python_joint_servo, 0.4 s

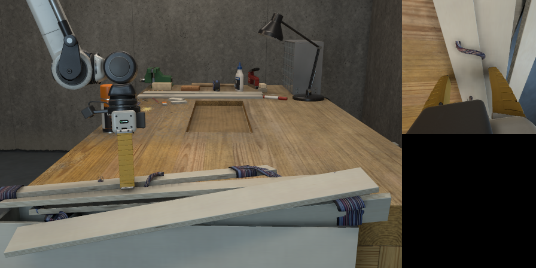R joints -7 44 160 -9 89 -5, 517 22 135, 4 -15 -99, 22 -96 16, 92. Torso joints 151. Camera 723 -872 478, -4 97 -24, 100 4 0
arm.servo_j([-0.128, 0.776, 2.790, -0.158, 1.552, -0.096])
arm.gripper.move(0.092)
torso.move(0.151)

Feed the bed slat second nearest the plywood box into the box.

arm.servo_j([-0.129, 0.780, 2.791, -0.160, 1.556, -0.096])
arm.gripper.move(0.052)
